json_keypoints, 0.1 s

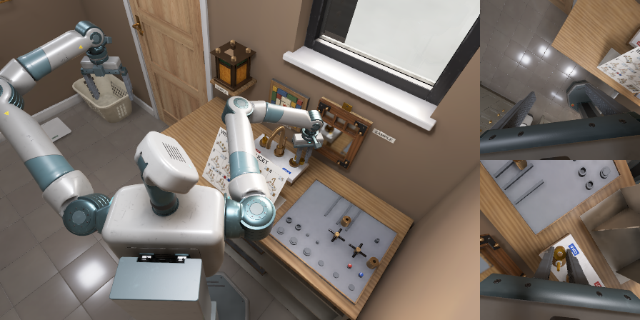R 568 -493 182, -1 0 -100, -10 99 0, 30. L 605 323 514, 0 0 -100, 0 -100 0, 128. Base. Camera -328 -185 1279, 63 -1 -78, 2 -100 2
{"right": {"points": [568.8, -492.9, 302.5, 570.7, -518.2, 182.5, 565.6, -468.1, 182.4]}, "left": {"points": [605.6, 322.9, 634.2, 605.4, 248.8, 514.2, 605.3, 396.8, 514.1]}, "base": [0.0, 0.0, 0.000]}

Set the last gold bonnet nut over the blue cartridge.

{"right": {"points": [624.7, -482.1, 314.8, 629.1, -490.9, 194.8, 620.6, -472.8, 194.8]}, "left": {"points": [605.5, 322.8, 634.1, 605.4, 248.8, 514.1, 605.3, 396.8, 514.1]}, "base": [-0.1, 0.1, 0.000]}
